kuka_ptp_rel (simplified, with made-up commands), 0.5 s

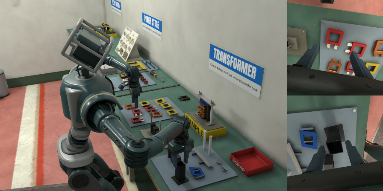R joints 67 84 -73 120 -95 86 -62, 356 -376 907, 0 0 -100, -99 -14 0, 48. L joints 99 62 -102 132 -91 84 -117, 339 222 934, 1 0 -100, 10 99 0, 73. Torso joints 379. Base. Camera -149 -1358 1776, 29 85 -43, 94 -34 -4

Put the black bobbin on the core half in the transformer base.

R: PTP_REL {A1 -1.87, A2 -0.42, A3 -1.18, A4 -0.54, A5 -1.78, A6 -2.50, A7 0.08}
